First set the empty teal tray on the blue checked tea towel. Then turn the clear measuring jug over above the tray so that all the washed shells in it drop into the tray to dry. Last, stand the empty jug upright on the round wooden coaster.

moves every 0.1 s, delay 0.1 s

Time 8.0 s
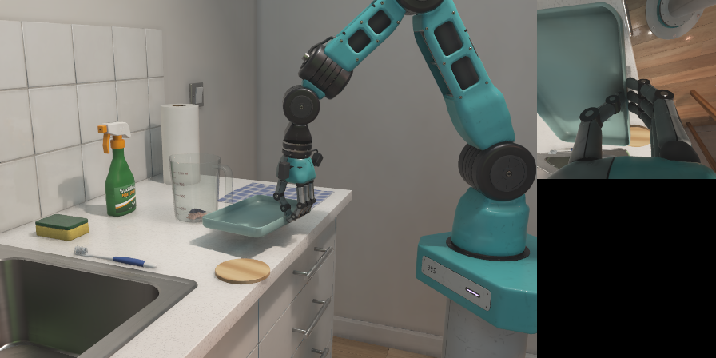C513 R511578515494600504583507444000t500494621i519506623m500506622r481506622

hold
hold
R509494503500503500500
R519488508500507501500
R530489513500511501500
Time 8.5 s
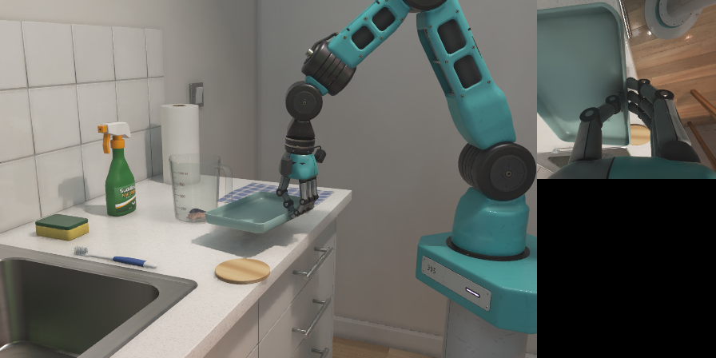C513 R514576516495600504581507442000t500494621i519506622m500506622r481506622

R538493517500513500500
R543495520500516500500
R545497523500519500500
R539498530500520499500
R529497539500521499500
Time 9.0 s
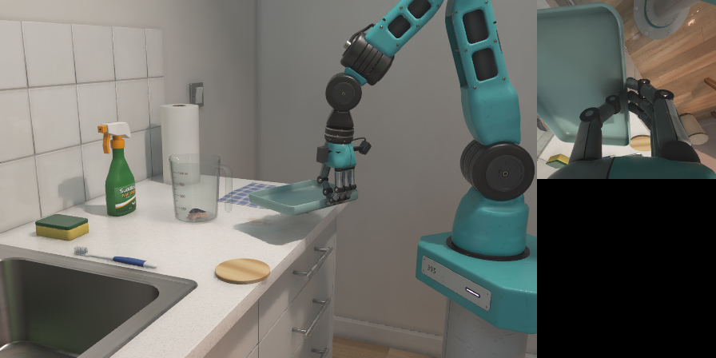C513 R536573527495600505560507421000t500494621i519506622m500506622r481506622

R509497545500522500500
R490498547501523500500
R477499545501523500500
R470498541500523500500
R465499539500522500500
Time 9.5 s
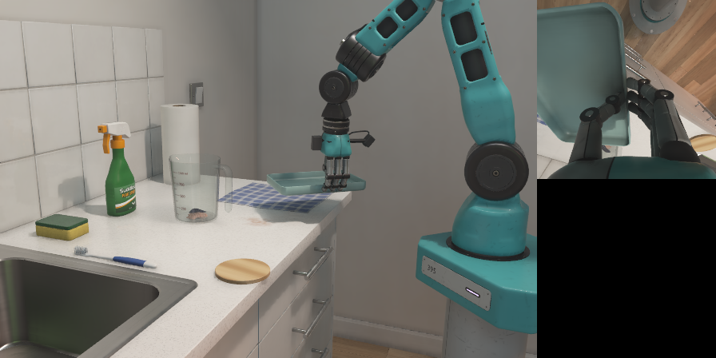C513 R534572551498600507521507403000t500494621i519506622m500506622r481506622

R463500537501522500500
R462502536501522500500
R463504536500520500500
R463508535500518500500
R465512533501517501500
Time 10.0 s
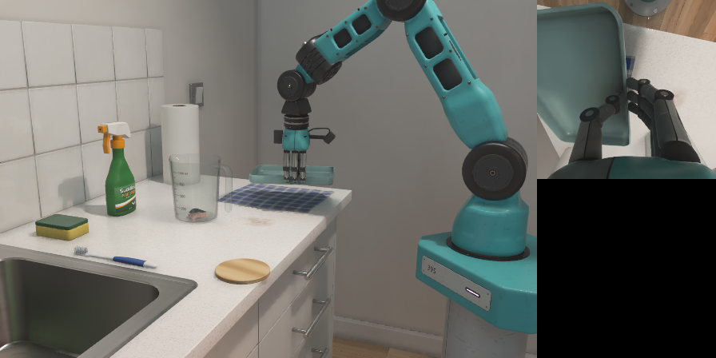C513 R514573571502600506481506402000t500494621i519506622m500506622r481506622

R471518527501514501500
R479522520500510500500
R487523513500505500500
R493522507501502501500
R497517502
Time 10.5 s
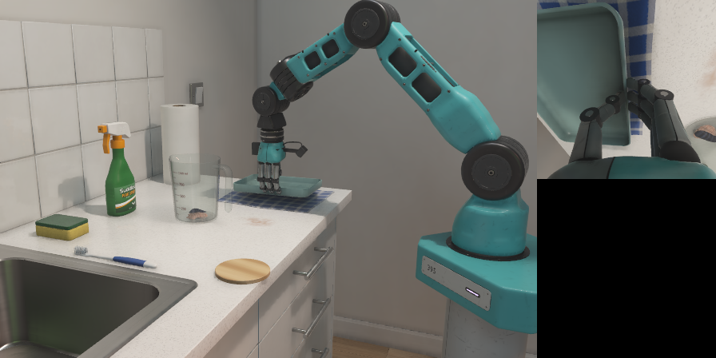C513 R502584583503600506463507408000t500494621i519506622m500506622r481506622

R499512500
R500506500
hold
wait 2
R500501500t500513493i500493497m500493497r500493497
R500502500t500501500i500499500m500499500r500499500
